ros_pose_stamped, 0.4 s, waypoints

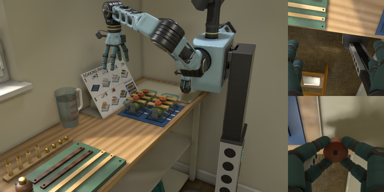R 262 -351 84, 0 0 -100, -10 -100 0, 16, tips 20 -16 129, 19 16 130, -19 14 129, -19 -13 129. L 384 339 465, 0 0 -100, 0 -100 0, 112, tips 19 66 131, 19 -66 131, -19 -66 131, -19 66 131. Base. Camera -217 1338 824, 39 -83 -41, -91 -42 -2
right_pose: {position: {x: 0.2620, y: -0.3511, z: 0.0841}, orientation: {x: 0.999, y: -0.049, z: 0.001, w: 0.000}}
right_gripper: {position: 0.0162}
right_thumb: {thumb_x: 0.0198, thumb_y: -0.0163, thumb_z: 0.1290}
right_index: {index_x: 0.0186, index_y: 0.0162, index_z: 0.1296}
right_middle: {middle_x: -0.0186, middle_y: 0.0135, middle_z: 0.1292}
right_ring: {ring_x: -0.0186, ring_y: -0.0129, ring_z: 0.1288}
left_pose: {position: {x: 0.3839, y: 0.3392, z: 0.4655}, orientation: {x: 1.000, y: 0.000, z: -0.001, w: 0.000}}
left_gripper: {position: 0.1117}
left_thumb: {thumb_x: 0.0186, thumb_y: 0.0661, thumb_z: 0.1310}
left_index: {index_x: 0.0186, index_y: -0.0661, index_z: 0.1310}
left_middle: {middle_x: -0.0186, middle_y: -0.0661, middle_z: 0.1310}
left_ring: {ring_x: -0.0186, ring_y: 0.0661, ring_z: 0.1310}
base: {forward: 0.0000, left: 0.0000, turn_left: 0.000}

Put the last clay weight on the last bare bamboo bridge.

right_pose: {position: {x: 0.3117, y: -0.2447, z: 0.1205}, orientation: {x: 0.999, y: -0.049, z: -0.001, w: 0.000}}
right_gripper: {position: 0.0026}
right_thumb: {thumb_x: 0.0183, thumb_y: 0.0078, thumb_z: 0.1174}
right_index: {index_x: 0.0186, index_y: -0.0204, index_z: 0.1068}
right_middle: {middle_x: -0.0186, middle_y: -0.0208, middle_z: 0.1073}
right_ring: {ring_x: -0.0186, ring_y: 0.0203, ring_z: 0.1079}
left_pose: {position: {x: 0.3851, y: 0.3394, z: 0.4651}, orientation: {x: 1.000, y: 0.000, z: -0.001, w: 0.001}}
base: {forward: 0.0000, left: -0.0001, turn_left: 0.000}
